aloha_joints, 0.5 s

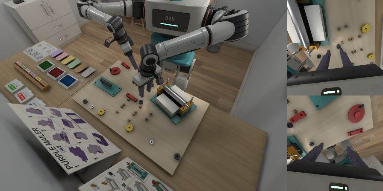R joints 103 54 -94 125 -66 86 -62, 310 -161 134, -20 16 -97, -73 -68 4, 100. L joints 112 10 -115 76 -57 72 123, 499 4 124, -5 -13 -99, 92 -39 1, 40. Torso joints 309. Base. Camera 877 203 681, -52 -29 -81, -42 91 -5
[1.950, 0.175, -2.001, 1.318, -0.990, 1.258, 2.140, 0.31, 1.792, 0.939, -1.640, 2.177, -1.155, 1.499, -1.085, 0.78, 0.309, 0.000, 0.000, 0.000]

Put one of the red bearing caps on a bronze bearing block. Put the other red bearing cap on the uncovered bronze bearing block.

[1.874, -0.011, -1.996, 1.109, -0.959, 1.236, 2.265, 0.31, 1.731, 1.266, -1.678, 2.240, -1.170, 1.646, -1.759, 0.78, 0.308, 0.000, 0.000, 0.000]
